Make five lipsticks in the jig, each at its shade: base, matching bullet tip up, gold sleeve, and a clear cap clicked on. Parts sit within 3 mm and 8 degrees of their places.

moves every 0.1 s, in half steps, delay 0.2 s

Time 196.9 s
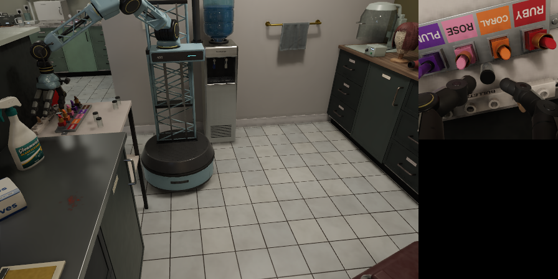C530 R307639575499600496484496401035t500470676i530625657m500528678r470625657e401519626

hold
hold
R500512500500498500500
R500526498
R498534498
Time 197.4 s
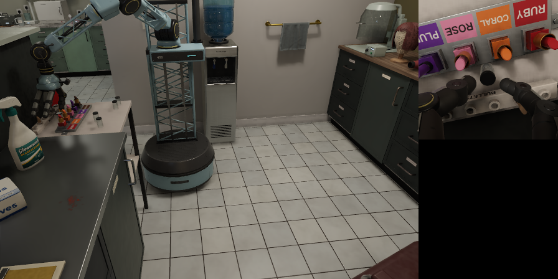C530 R307640575499600495484495401035t500470676i530625657m500528678r470625657e401520626

R500530500t500501500m500498500
R500520502t500505500m500495500
R500510500t500508500
R500504500t500504500m500495500
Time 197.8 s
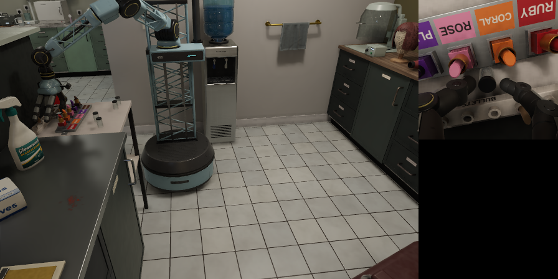C530 R307646575499600496485496401035t500470676i530625657m500528678r470625657e399523624

Rt500504500m500495500
Rt500504500m500495500
Rt500510496i500497503m500485494r500497503
R500498500t500521491i500493506m500469485r500493506
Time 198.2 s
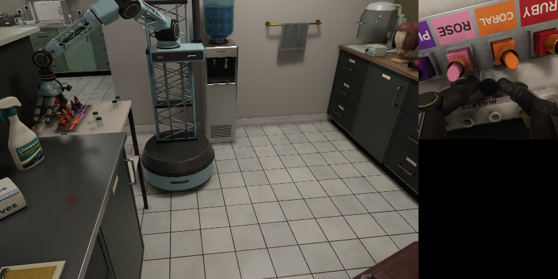C530 R307647575499600496484495401024t500475676i530625657m500523678r470625657e399524624

R500488496t500527487i500493506m500460478r500493506
R499472490500502500500t500525489i500492506m500463480r500492506
R500454472500504500500t500526488i500492506m500461479r500492506
R500442454500506500500i500492506m500460479r500492506
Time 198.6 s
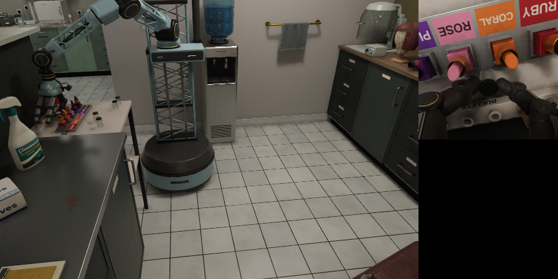C530 R307646575499600495484495401019t500478675i530619662m500520677r470619661e399524624

R509436439500508500500t500526488i500492505m500460478r500492505e506496499
R520436436500510500500i500492505r500492505e510496499
R535440441500510500500i500492505r500492505
R548450450500510500500i500492505r500492505
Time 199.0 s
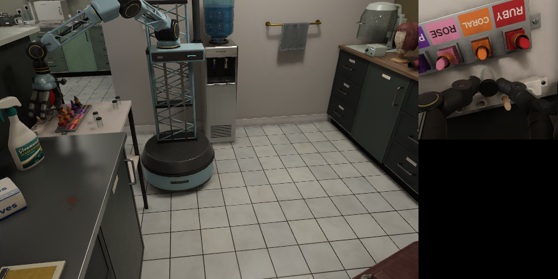C530 R307635566499600496480496402019t500478675i530610668m500520677r470611668e401523624

R551468461500508500500i500493504r500492505
R546486474500506500500
R529502485500504500500
R513510493
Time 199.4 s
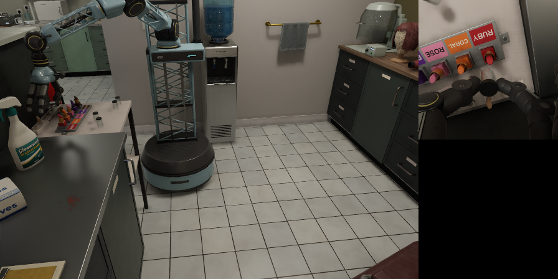C530 R316625555499600496473496404019t500478675i530601674m500520677r470601674e407522623

R504508500
Ri500498500r500500499
hold
hold
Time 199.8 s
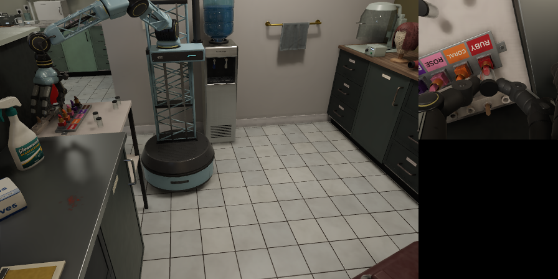C530 R320626553499600496472496404019t500478675i530599675m500520677r470598676e410522622

R500508500498500500500i500497501r500497501
R500514502
R500520502498500500500
R500522500
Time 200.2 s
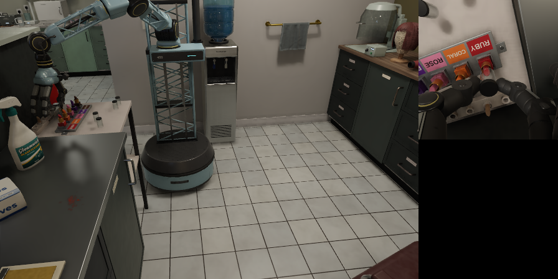C530 R320626553499600495472495404019t500478675i530597675m500520677r470597675e410522622

R500518500
R500512500
R500508500
R500506500
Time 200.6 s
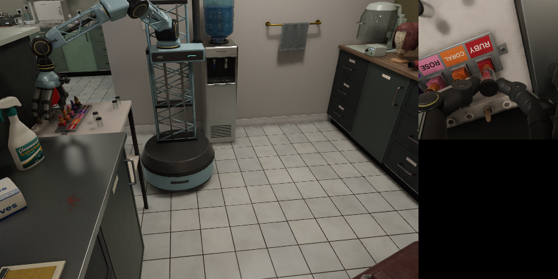C530 R320631553499600495472494404019t500478675i530594676m500520677r470595676e410524622

R500506500
R500508500
R500512500
R500518500e496502500
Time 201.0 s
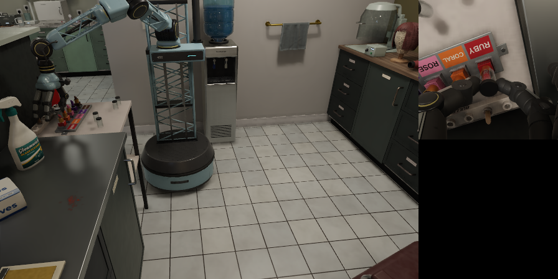C530 R320632553499600495472494404019t500478675i530594676m500520677r470595676e410525621

R500518500
R500518500
R500518500
R500516500
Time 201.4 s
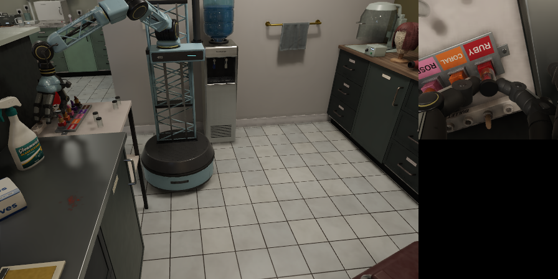C530 R320635553498600495472494404019t500478675i530594676m500520677r470595676e409525621

R500520502t500526488m500459477
R500526500
R500532500t500527488m500458477
R500538500
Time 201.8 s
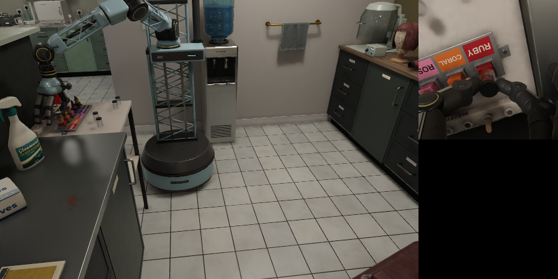C530 R320637553498600494472494404019t500478674i530594676m500521677r470595676e409527621

R502536500
hold
hold
R502524500t500520492m500467485
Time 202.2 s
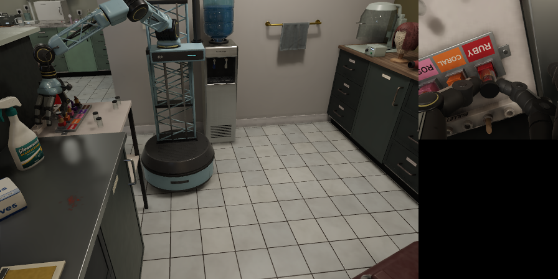C530 R320638553498600494472494404018t500479674i530594676m500521676r470595676e409527620

R502514500t500507498m500488497
R500508500t500499500m500499500
R500504500m500500501
R500500500m500500499
R500498500t500500499m500500499
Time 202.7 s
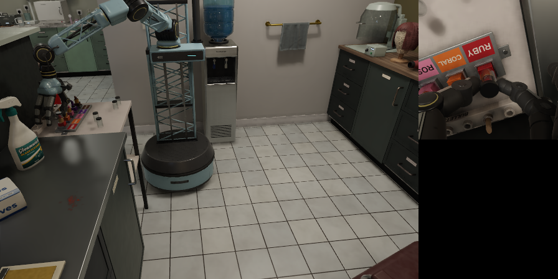C530 R320638553498600494472494404021t500478674i530594676m500522677r470595676e409527620

R502496500t500498500m500502500
R500492500t500492500i500510495m500506500r500510495
R500480500t500490501i500517491m500508501r500519489
R500466502t500492502i500522488r500520488
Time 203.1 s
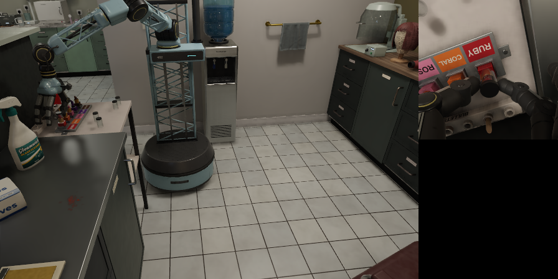C530 R320637553499600495472494404024t500476674i530594676m500524677r470595676e409527620

R497460508500498502500i500519487m500503501r500519487
R492460521500496504500t500500501i500515488m500499501r500515489e503468512
R478474546503492506500t500504500i500508493m500496500e503464516
R464488571503488508500t500505500m500495500e504464518
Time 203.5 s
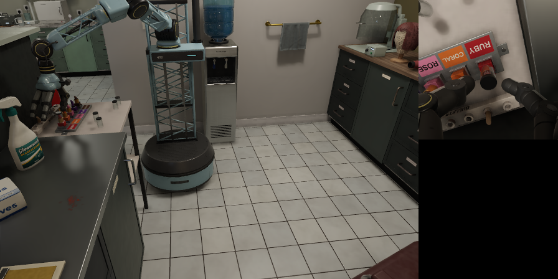C530 R320631554498600494472494404040t500467675i530617664m500531678r470615665e410524622

R458506588503486512500t500505500m500495500e503466516
R456514592503484512500t500501500m500499500
R456520592503484512500t500507498i500500499m500488497r500498502
R454526592503484514500t500501500i500501499m500499500r500499500
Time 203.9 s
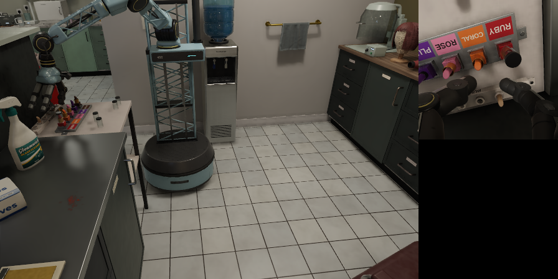C530 R313628567492600495480494402032t500471676i530623659m500527678r470625657e411516625

R456532590503484514500t500504499m500494498e485478515
R458534590503484512500t500510497i500499500m500486495r500497503e476476518
R456538588501484512500t500500501i500504496m500503501r500505496e470480519
R461542582501486512500i500505496r500505496e468484519
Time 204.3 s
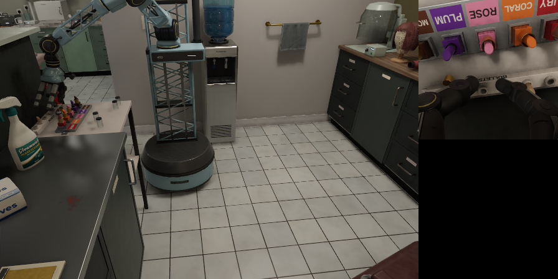C530 R304634586484599495493494400024t500474675i530621660m500522677r470621660e409510629

R468540569501488510500t500495502i500505496
R475536552501492508500i500505496
R485530531500494504500
R493522515
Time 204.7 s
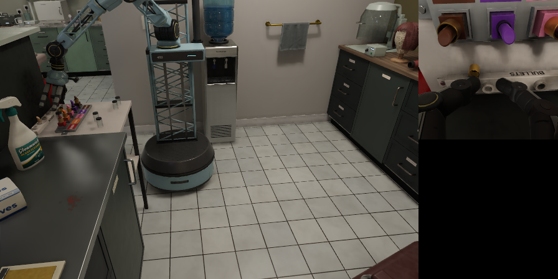C530 R295643605476597493505494400025t500475676i530623658m500523678r470624658e400506634

R501512506
R500504502500500502500i500502498
hold
hold
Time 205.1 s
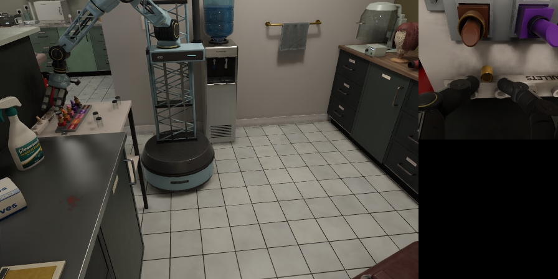C530 R293647608475597493507495400026t500474676i530623659m500524678r470625657e398507634

hold
hold
R498510500i500503497
R496520500
R498524500
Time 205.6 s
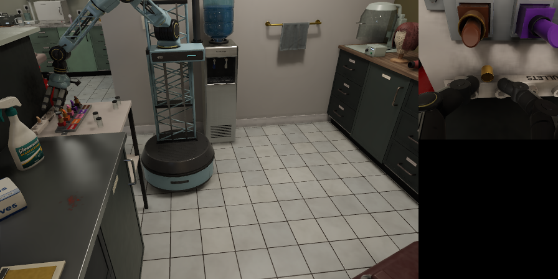C530 R293647608475596493507495400026t500474676i530623659m500524678r470625657e398507634

R500522500t500501500i500502498m500499500
R500516500t500505500m500496500
R500510498
Rm500496500
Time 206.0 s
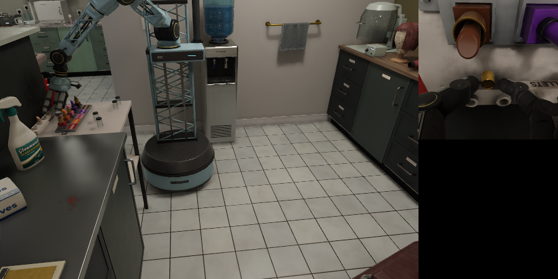C530 R293652608475596493507495400026t500475676i530622659m500524678r470625657e396509633

Rt500505500m500495500
Rm500495500
Rt500504499m500493498r500499500
R500502498t500515494i500499500m500477490r500496503
R504488498500502500500t500525488i500496503m500464480r500493506
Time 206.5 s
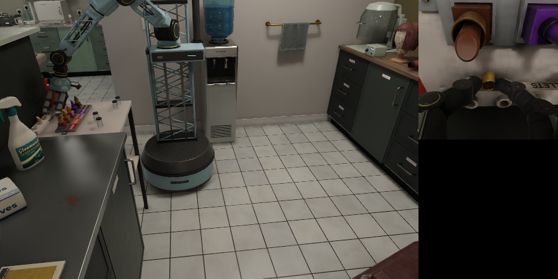C530 R293652608475596494507495400018t500478676i530622660m500520678r470625657e396510632

R512468495500508500500t500525488i500493506m500464480r500492506
R529444487498518500500t500525488i500494505m500464481r500492506e552480497
R544432480500528500500t500526488i500495503m500463480r500492506e578482491
R554432477500534500500i500496503m500461479r500492505
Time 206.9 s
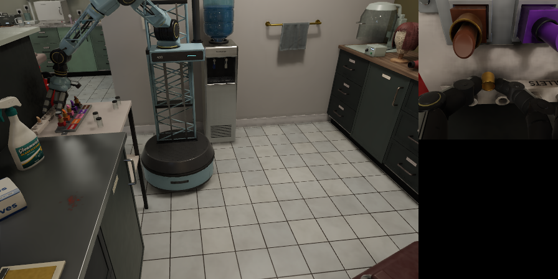C530 R294648607474597494503495400014t500480675i530614666m500518677r470617663e402508632

R558440475502536500500i500497502r500492505
R558448475502538500500r500492505
R554456475502536500500r500492505
R548470478502532500500m500462479r500492505
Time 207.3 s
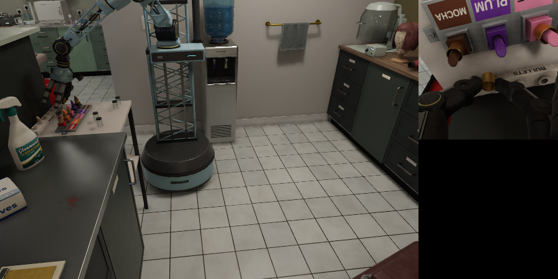C530 R304636603474596499482494402014t500480675i530608671m500518677r470609669e416506630

R539484485502526500500i500499501r500491504
R525502490500516500500
R512512495500508500500i500499500r500495502e510508495
R502510500
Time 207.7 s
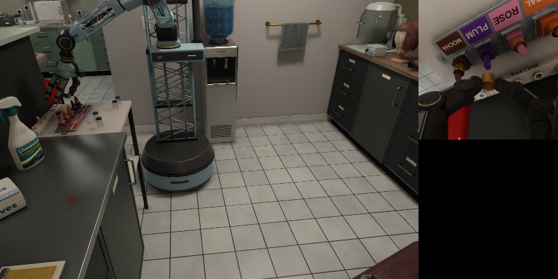C530 R314629599474596506459495409014t500480675i530608670m500518677r470600674e431510626

R500504500
hold
hold
R500504500
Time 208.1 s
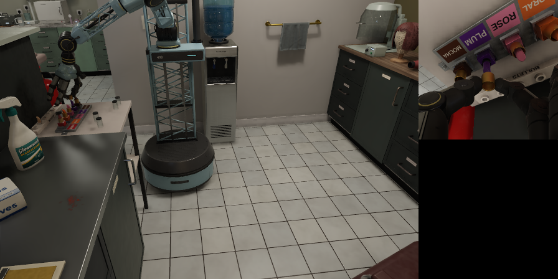C530 R316630598475596507456495410014t500480675i530602674m500518677r470595676e432512625

R498510502
R498518502
R500524500
R500528500
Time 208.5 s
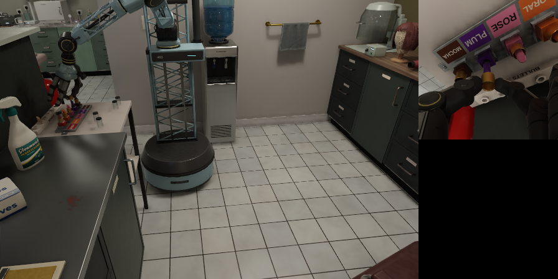C530 R316631598475596507456495410014t500480675i530601674m500518677r470595676e432512625

R500528500
R500522500
R502516500
R502510500
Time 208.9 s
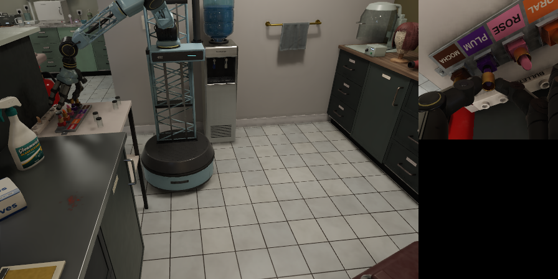C530 R316637598475596507456495410014t500480675i530601674m500518677r470595676e431515623

R500506500
R500504500
R500506500
R500510500
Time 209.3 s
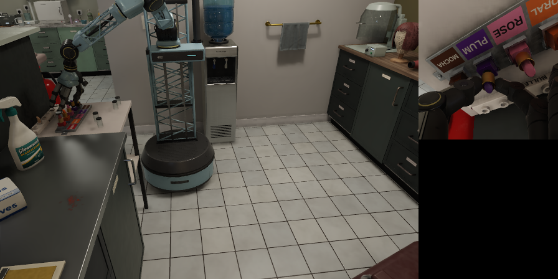C530 R316640598475596507456495410014t500480675i530601674m500518677r470595676e430517623

R500516500e490502499
R500520500
R500520500
R500522500
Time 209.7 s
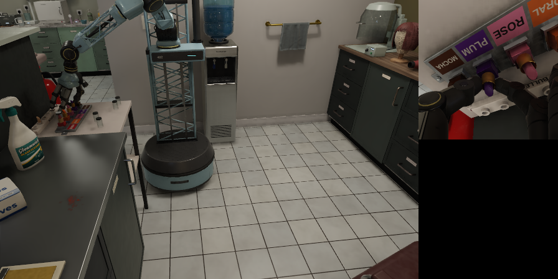C530 R316642598475596507456495410014t500480675i530601674m500518677r470595676e430517622

R500528500t500526488i500507496m500461479
R500526500500500498500t500527487m500459477
R500524500
hold
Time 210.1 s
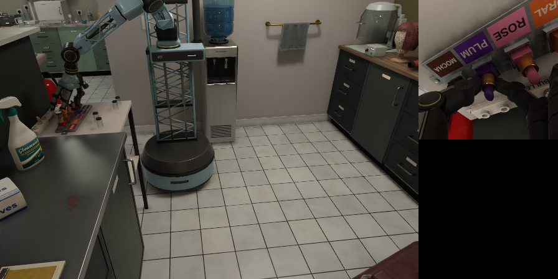C530 R316643598474596507456494410014t500481675i530602674m500518676r470595676e429518622

Rt500528486
Rt500521491i500501499m500468485
R500516500t500507497i500501500m500488496
R500510500t500499500i500499500m500499500
R500506500i500501499m500500501
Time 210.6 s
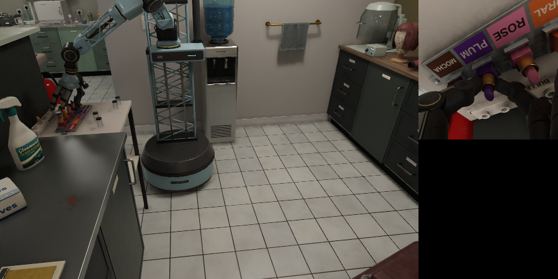C530 R316643598475596506456494410014t500480675i530605672m500518676r470595676e429518622

R500500500t500499500m500501500
R500498500i500498502
R500496500t500498500m500502500
R500494500t500493500i500506496m500507500r500510495
R500492500t500490500i500512492m500509500r500517491
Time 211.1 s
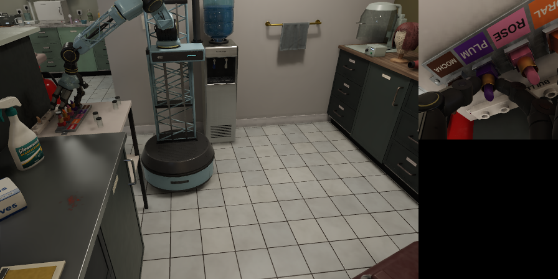C530 R316643598475597507456495410019t500478675i530605672m500520677r470595676e429518622

R500482502t500492501i500514490m500507501r500517491
R500468502t500496501i500513489r500516489
R502454500r500514489
R508450495500502500500i500507494r500512490e513474515
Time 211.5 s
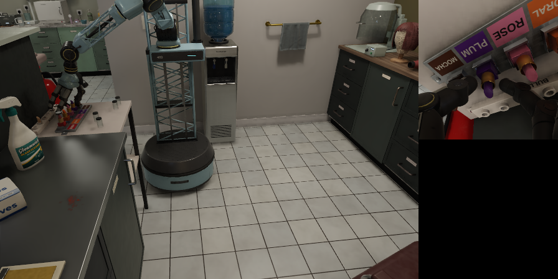C530 R316641598475597507456495410034t500470675i530614666m500528677r470609669e430517623

R527458484500504500500i500508493r500508494
R547470470500508498500
R568490456500512498500i500503497r500501499
R578504449500514498500
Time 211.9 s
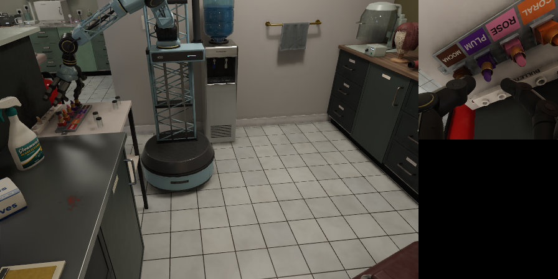C530 R319631596475597507454494411037t500469676i530623658m500529678r470624657e436512625

R584516446500514496500e558520495
R584520446498514496500e550520496
R580524449498512496500e548526494
R576528453500512496500e544528494
